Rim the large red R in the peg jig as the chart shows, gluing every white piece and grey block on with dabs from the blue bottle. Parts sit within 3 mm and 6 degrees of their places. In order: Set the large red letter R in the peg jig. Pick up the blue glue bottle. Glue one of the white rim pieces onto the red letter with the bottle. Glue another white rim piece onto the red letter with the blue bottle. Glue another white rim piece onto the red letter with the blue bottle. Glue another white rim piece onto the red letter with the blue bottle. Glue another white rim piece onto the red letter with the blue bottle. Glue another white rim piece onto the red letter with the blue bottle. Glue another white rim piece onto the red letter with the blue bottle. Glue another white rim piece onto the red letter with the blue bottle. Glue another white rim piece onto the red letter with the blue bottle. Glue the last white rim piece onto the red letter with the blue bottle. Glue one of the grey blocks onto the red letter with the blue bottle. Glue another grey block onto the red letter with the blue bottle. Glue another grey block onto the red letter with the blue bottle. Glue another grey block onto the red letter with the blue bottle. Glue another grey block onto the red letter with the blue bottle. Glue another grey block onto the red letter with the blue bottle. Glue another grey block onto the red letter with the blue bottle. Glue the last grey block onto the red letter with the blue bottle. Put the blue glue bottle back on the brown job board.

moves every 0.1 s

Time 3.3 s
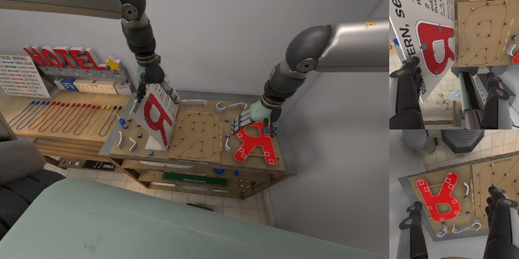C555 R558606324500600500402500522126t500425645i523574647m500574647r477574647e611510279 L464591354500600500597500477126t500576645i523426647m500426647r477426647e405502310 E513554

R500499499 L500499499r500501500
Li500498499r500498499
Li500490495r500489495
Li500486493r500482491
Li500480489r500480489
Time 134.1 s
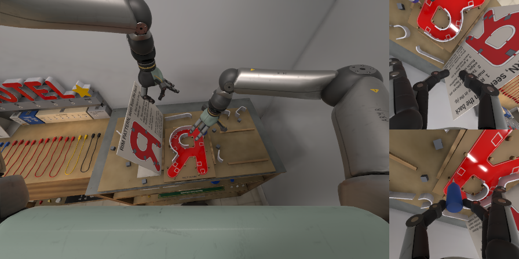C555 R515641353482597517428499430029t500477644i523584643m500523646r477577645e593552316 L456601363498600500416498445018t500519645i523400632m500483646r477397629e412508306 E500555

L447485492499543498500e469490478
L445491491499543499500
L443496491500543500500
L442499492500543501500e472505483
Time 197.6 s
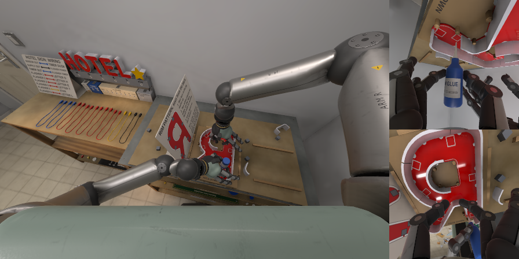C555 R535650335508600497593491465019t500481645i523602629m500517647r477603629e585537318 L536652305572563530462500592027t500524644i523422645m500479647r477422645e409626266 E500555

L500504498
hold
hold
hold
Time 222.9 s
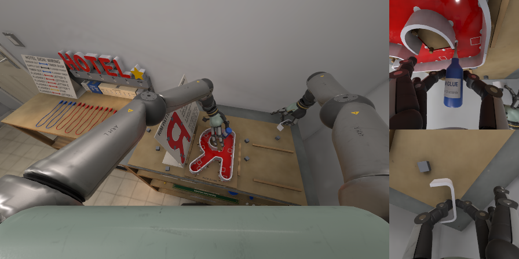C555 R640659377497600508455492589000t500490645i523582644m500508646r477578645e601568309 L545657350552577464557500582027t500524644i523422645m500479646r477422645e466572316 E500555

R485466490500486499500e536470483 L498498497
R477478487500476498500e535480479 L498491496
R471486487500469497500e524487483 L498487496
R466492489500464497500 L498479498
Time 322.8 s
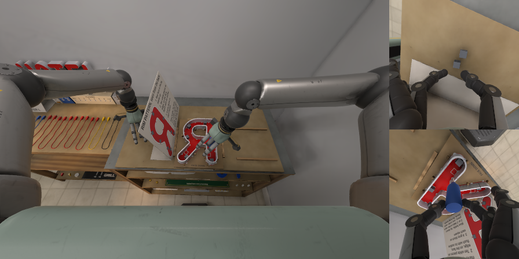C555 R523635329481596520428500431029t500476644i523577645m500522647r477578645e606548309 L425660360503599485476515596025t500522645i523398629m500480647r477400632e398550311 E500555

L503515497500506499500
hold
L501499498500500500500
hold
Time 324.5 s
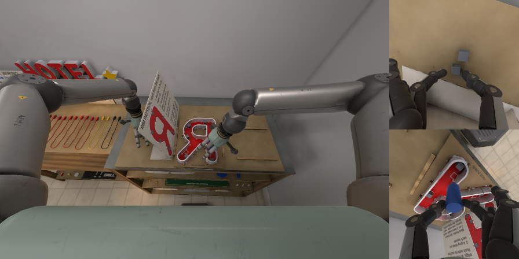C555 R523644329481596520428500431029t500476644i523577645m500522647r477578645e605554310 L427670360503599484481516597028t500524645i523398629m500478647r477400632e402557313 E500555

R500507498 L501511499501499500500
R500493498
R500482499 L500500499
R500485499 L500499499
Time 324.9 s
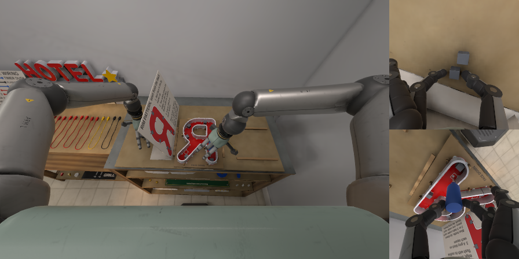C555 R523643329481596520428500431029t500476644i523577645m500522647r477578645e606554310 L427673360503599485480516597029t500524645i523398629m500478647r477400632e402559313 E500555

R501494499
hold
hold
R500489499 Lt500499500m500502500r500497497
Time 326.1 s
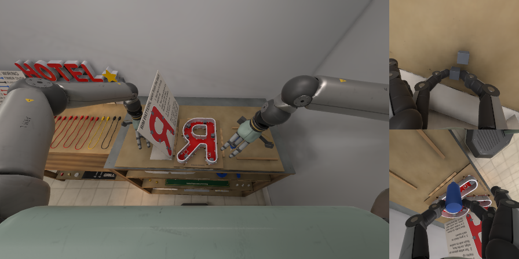C555 R550629325479596517438500422029t500476644i523577645m500522647r477578645e630546285 L426673360503599485481516597018t500520645i523398630m500484647r477401633e402559313 E500555

R525501496500496500500 L499497499t500499500i500502502r500498498
R511500497 L499487499
L499474499r500501501
R500499499500500499500 L498462498
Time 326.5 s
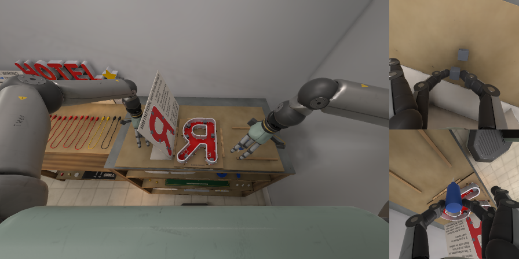C555 R557629324478596516441500419029t500476644i523577645m500522647r477578645e635548278 L427668360503599485481515597018t500520645i523400632m500484647r477399631e400555313 E500555

L498454497r500502501
L496448493501501500500i500499499r500500499
L494444489502501500500r500500499e480467485
L490442485503502500500r500499500e479465481
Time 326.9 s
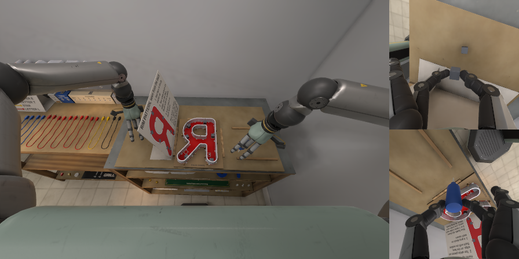C555 R557629324478596516441500419029t500476644i523577645m500522647r477578645e635547278 L425646358503599487481513597018t500520645i523400631m500484647r477401632e392542307 E500555

L488439483504502500500i500501501
L487438481504502500500r500501501e478464472
L487437481504502501500i500501501e484461472
L492438481504503501500e490459472
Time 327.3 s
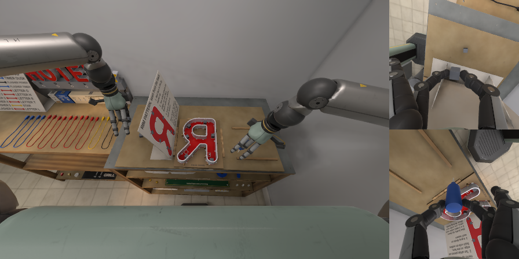C555 R558629324479596516441500419029t500476644i523577645m500522647r477578645e636548279 L419619351501600494485506599018t500520645i523400632m500484647r477401632e382526294 E500555

L501439481504503501500i500499499e497459474
L521447483503503501500e508464485
L541458487502504500500e520466497
L556476492501504500500e531470511
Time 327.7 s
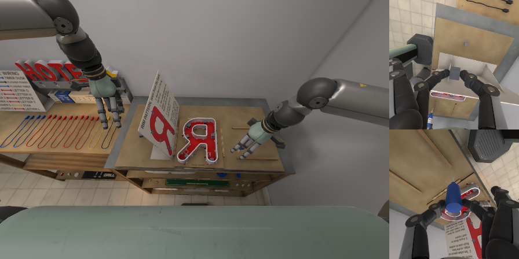C555 R558629324479596516441500419029t500476644i523577645m500522647r477578645e636547279 L427596345500600500490500599018t500520645i523401632m500484647r477401632e384509286 E500555

L564491495500504500500e537480522
L566502496499504500500e539491528
L566508496499503499500e541498530
L561516494499502499500e540504530
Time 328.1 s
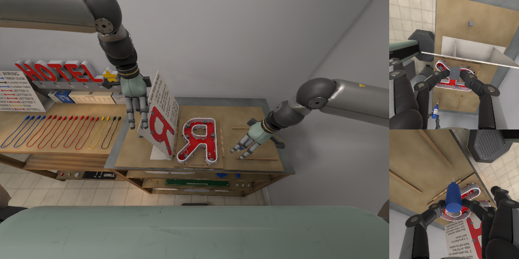C555 R557630324479596516441500419029t500476644i523577645m500522647r477578645e635548279 L455596342499600499495501600018t500520645i523401633m500484647r477401632e399504296 E500555

L558525492499503499500e542510531
L554534491498503499500e540520532
L549541491497502499500e539528531
L546546490497501499500e540532529
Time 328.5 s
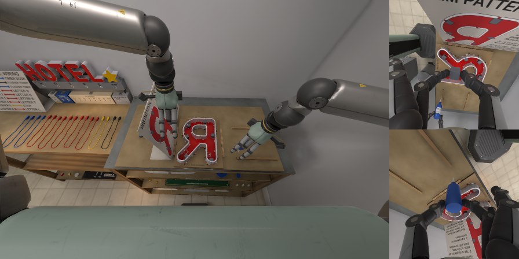C555 R557629324479596516441500419029t500476644i523577645m500522647r477578645e635548279 L479610339499600495499505600018t500520645i523401633m500484647r477401632e417511310 E500555

L544547489497501500500
L542547489497502500500
L542547489497502499500
L542546489497501499500
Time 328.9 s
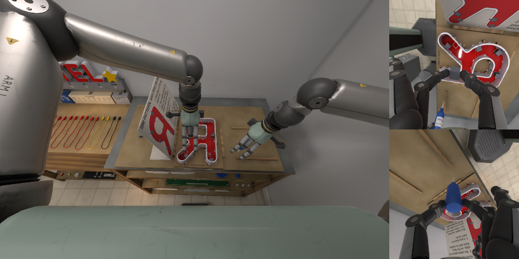C555 R557629324479596516441500419029t500476644i523577645m500522647r477578645e635547278 L499631334499599490501510599018t500520645i523401633m500484647r477401632e436525319 E500555

L542547489498501499500
L541545490498502499500
L538543490497502500500e547533499
L530534492
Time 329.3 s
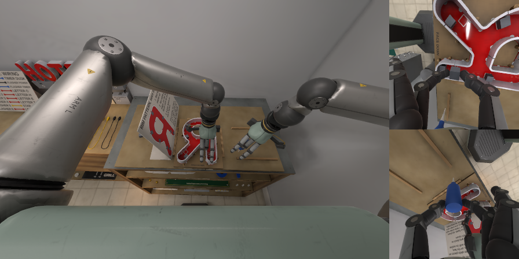C555 R557629324479596516441500419029t500476644i523577645m500522647r477578645e635547279 L518652330499599485503515599018t500520645i523401633m500484647r477401632e456541321 E500555

L520522494499501499500
L509510497
L501502498
hold
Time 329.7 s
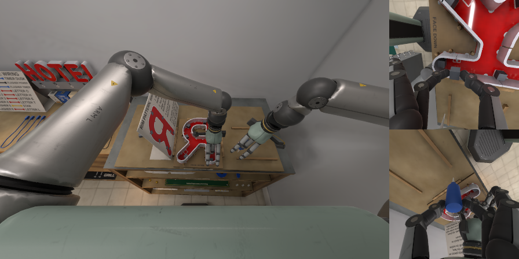C555 R557629324478596516441500419029t500476644i523577645m500522647r477578645e634547279 L523658329499599483504517599018t500520645i523401633m500484647r477401632e462546320 E500555

hold
hold
hold
L499499499
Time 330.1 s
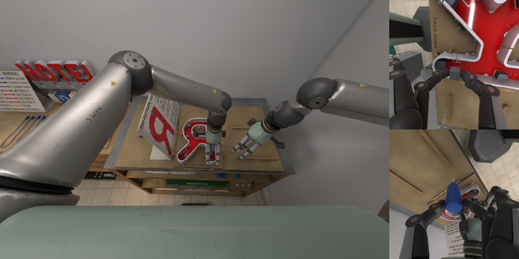C555 R557629324478596516441500419029t500476644i523577645m500522647r477578645e634547279 L523658328499599484504516599018t500520645i523401633m500484647r477401632e462546320 E500555

hold
R497498499 L497500499
hold
L498499499
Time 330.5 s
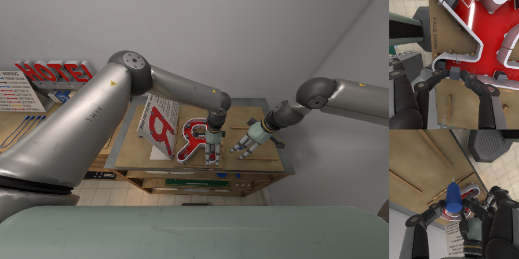C555 R557629324478596516441500419029t500476644i523577645m500522647r477578645e634547279 L523658329499599484504516599018t500520645i523401633m500484647r477401632e462546320 E500555

hold
L499499499
hold
L497499497502500501500
L496500495503501501500
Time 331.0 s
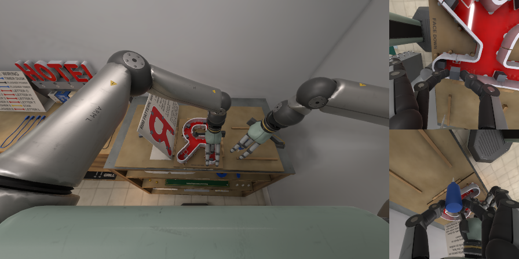C555 R557629324478596516441500419029t500476644i523577645m500522647r477578645e634547279 L523658328499599485504516599018t500520645i523401633m500484647r477401632e462546320 E500555

L497507496502501501500
L498514498
L496517499
L495516500
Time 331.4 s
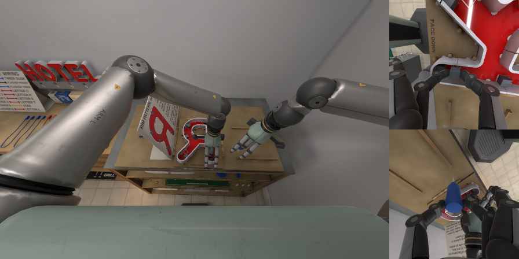C555 R557629324478596516441500419029t500476644i523577645m500522647r477578645e634547279 L522663328498599486505514599018t500520645i523401633m500484647r477401632e463549320 E500555

L495514499
R498499498 L497512498e501514500
L498509498e500514500
L499506499e501512500
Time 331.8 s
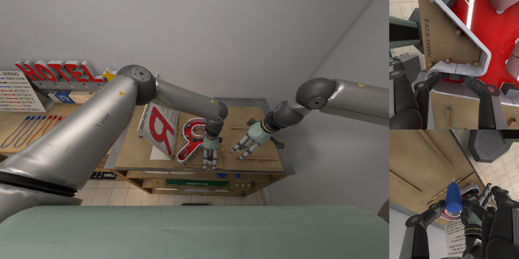C555 R557629324478596516441500419029t500476644i523577645m500522647r477578645e634547279 L521669328498599486505514599018t500520645i523401633m500484647r477401632e463555320 E500555

L498503499
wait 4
L499500499i500499499m500501500
Lt500501500i500499500m500501500
Rm500487496 L499500499m500499500
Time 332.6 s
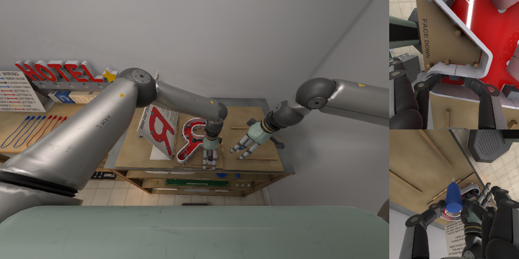C555 R557629324478596516441500419029t500476644i523577645m500522647r477578645e634547279 L521670328498599486505514599018t500520645i523402633m500484647r477401632e462556320 E500555

Li500499500
Lt500502500i500500501m500498500
Lt500502500i500501501m500498500
Lt500503500i500501500m500497500
L499496499t500503500m500498500
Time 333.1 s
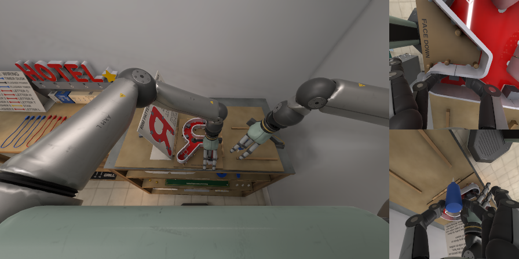C555 R557629324478596516441500419029t500476644i523577645m500522647r477578645e634547279 L521670328498599486505514599023t500522645i523402633m500482647r477401632e462556320 E500555

L499485499t500503500i500499500m500498500
L498473499i500501502
L496461499t500501500i500501501m500498500
L491453500t500499500i500498498r500498498
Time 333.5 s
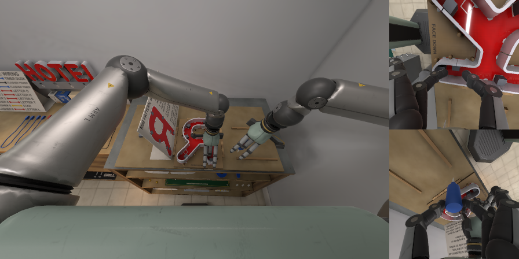C555 R557629324478596516441500419029t500476644i523577645m500522647r477578645e634547279 L520657328498599487505514599027t500525645i523404635m500480647r477401632e459549321 E500555

L479451503501499500500t500498500i500496497m500499500r500497498
R497499499 L468452506502499500500i500493494r500497498
R486500501500501500500 L459453508503498500500t500498500
R472501502500502500500 L454454509503498499500r500500499e454465494
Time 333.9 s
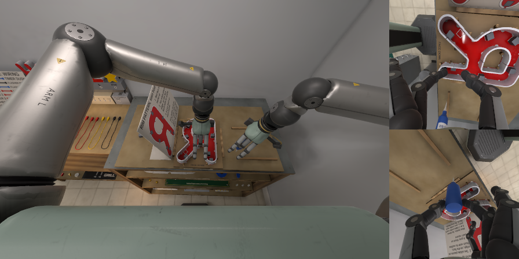C555 R553630325478596516440500420029t500476644i523577645m500522647r477578645e633547281 L505637332498600491503509600026t500523645i523398630m500479647r477398630e443534322 E500555

R455502504500503500500e471496541 L453455509502499499500
R442503505500504500500e456496552 L452455509502499500500r500499499
R435503505500505500500e447498554 L453455510503498500500r500498498
R434503505500505500500 L453456510503498500500
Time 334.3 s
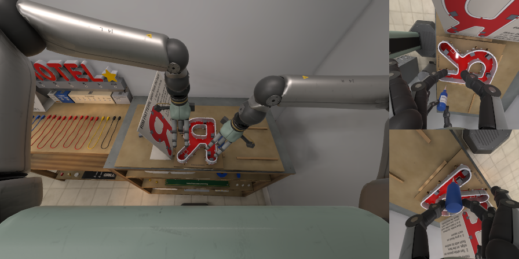C555 R529631327480596517435500424029t500476644i523577645m500522647r477578645e616545302 L485616337500600495500505600025t500522645i523398629m500479647r477401632e423520315 E500555

R434503505500505500500 L452456509503498500500r500496496e463468475
R435504504500505500500 L451460507502498500500r500496496e465468471
R436503504501504501500 L446465507502498500500r500497498e462478471
R440503504501504501500 L442472506502497500500e460490472
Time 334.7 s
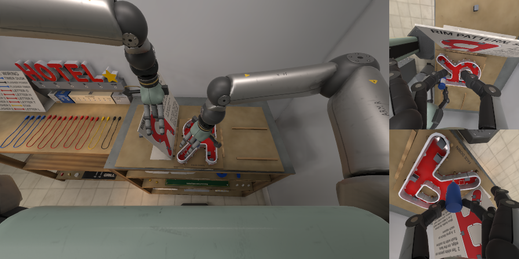C555 R501633331481596519430500429029t500476644i523577645m500522647r477578645e587547318 L463601341501600499497501600025t500522645i523398629m500479647r477400631e405508302 E500555

R453502503500503500500 L439481504501497500500r500496497e462497473
R469501501500502500500e465498507 L437488503500497501500r500498498
R486499500e484494502 L437495502500496501500
L439501502500496501500
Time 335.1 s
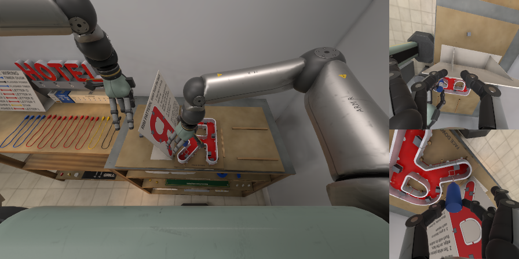C555 R490633332482597519428500431029t500476644i523577645m500522647r477578645e572544322 L435596343501600500492500600025t500522645i523398629m500479647r477399631e388507289 E500555

L444513504500496501500r500498498e475515485
R502498500 L449526508500496502500r500497497e482514494
L464544511500496503500e492523508
L481556514500497504500e501529520
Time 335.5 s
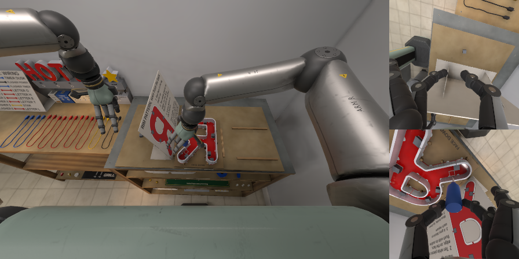C555 R490634332482596519428500431029t500476644i523577645m500522647r477578645e572545322 L416611348499600499486501599025t500522645i523398629m500479647r477400631e379517286 E500555

L495561516500497504500e510528528
L504562515500498503500e515531531
L507561515501498503500e516537530
L507562515501498503500e517543529
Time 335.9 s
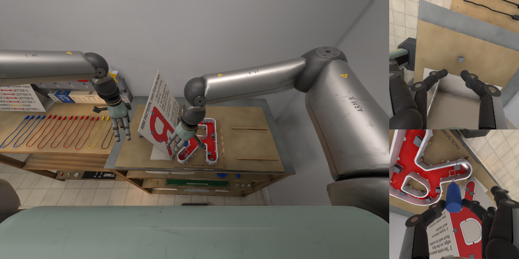C555 R490634332482596519428500431029t500476644i523577645m500522647r477578645e572545322 L415639354494600498483501599025t500522645i523398629m500479647r477400631e384530297 E500555

L507560515501498503500e520544527
L506557513500498503500e522544524
L506546510
L505531507501499501500
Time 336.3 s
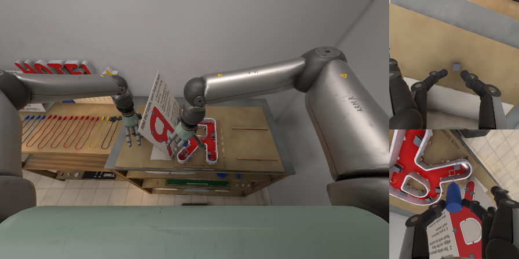C555 R490634332482596519428500431029t500476644i523577645m500522647r477578645e572545322 L417661360491600497481501598025t500522645i523398629m500479647r477400631e392548307 E500555

L504514503
hold
hold
hold
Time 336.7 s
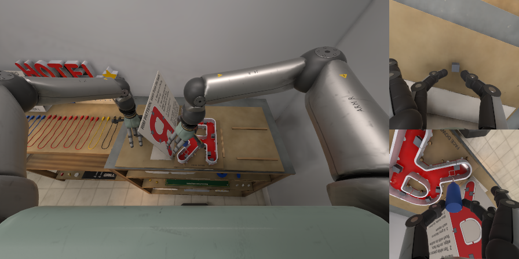C555 R490634332482596519428500431029t500476644i523577645m500522647r477578645e572545322 L417664361491600498480500598025t500522645i523398629m500479647r477400631e393550308 E500555

R501499499
hold
hold
hold
R502499498 L502498499
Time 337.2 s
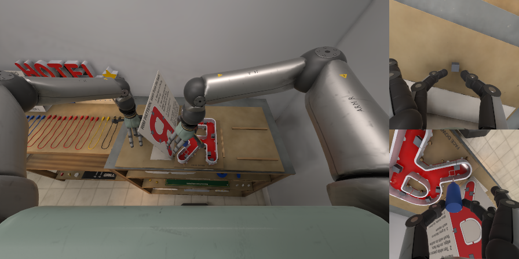C555 R490634332482596519428500431029t500476644i523577645m500522647r477578645e572545322 L418664360491600498480500598025t500522645i523398629m500479647r477400631e393550308 E500555

R503499499 L503498499
R503499499
hold
L502499498
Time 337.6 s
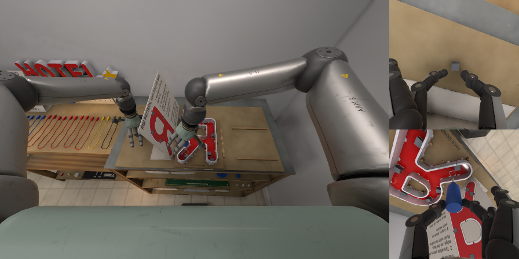C555 R491634332482596519428500431029t500476644i523577645m500522647r477578645e573545322 L418664361491600498480500598025t500522645i523398629m500479647r477400631e393550308 E500555

R501499499
R501502499 L501500499t500502500m500498500
R501511500 L501503500
R502520501 L502507501500500501500
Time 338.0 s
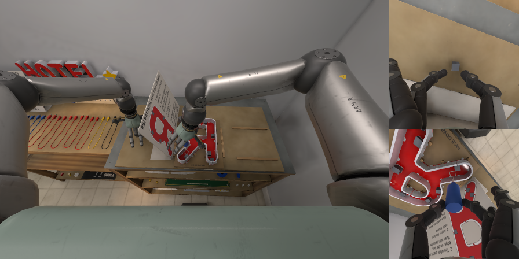C555 R491636332482596519428500431029t500476644i523577645m500522647r477578645e572547322 L418664361491600498480500598027t500523645i523398629m500478647r477400631e394551309 E500555

R502524501 L503511501500499501500
R501522501 L502514501
R501516500 L501514499
L501512499
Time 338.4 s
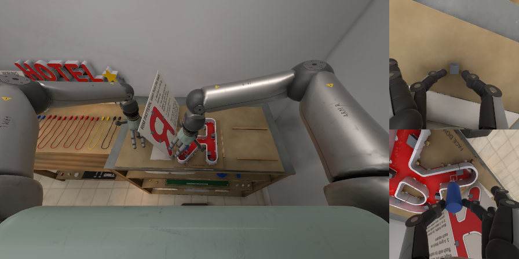C555 R491646333482596519428500431029t500476644i523577645m500522647r477578645e572553322 L419670361490599497479500598029t500524645i523398629m500478647r477400631e396555310 E500555

R501492498 L501510498
R501481498 L501507498
R502485499
L501500499
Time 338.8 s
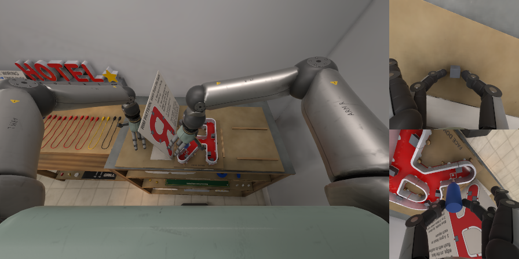C555 R491641333482596519428500431029t500476644i523577645m500522647r477578645e573550322 L419674361490599498479500598029t500524645i523398629m500478647r477400631e397557310 E500555

hold
hold
R500485499 Lt500498500m500503500r500498498
R502472501 Lt500495500m500506500
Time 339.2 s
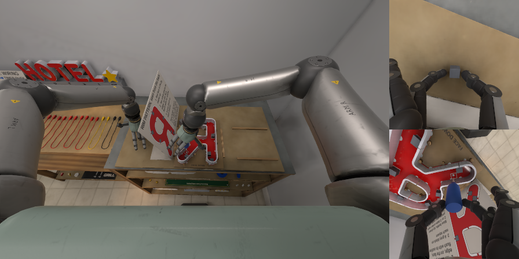C555 R491639333482596519428500431029t500476644i523577645m500522647r477578645e573549322 L419674361490599498479500598028t500524645i523398629m500478647r477400632e397557310 E500555

R510468517 Lt500495500
R520472536 Lt500495500m500506500r500497497
R527483551 Lt500495500m500506500
R532496558e518496495 Lt500497500m500503500
